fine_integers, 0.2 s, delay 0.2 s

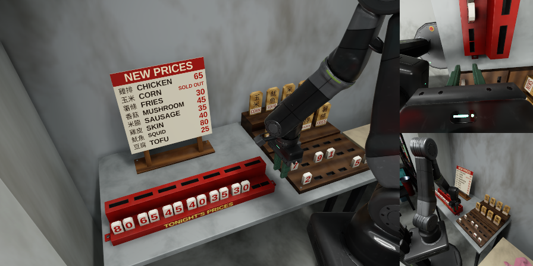R 301 189 68, -1 0 -100, 93 36 0, 28. Base. Camera -294 399 685, 79 5 -61, 3 -100 -5
30124,18939,6797,-17772,-25825,6,2816,0,0,0

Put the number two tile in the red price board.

31568,10771,5813,-17793,-25875,57,2816,-20,2,-1
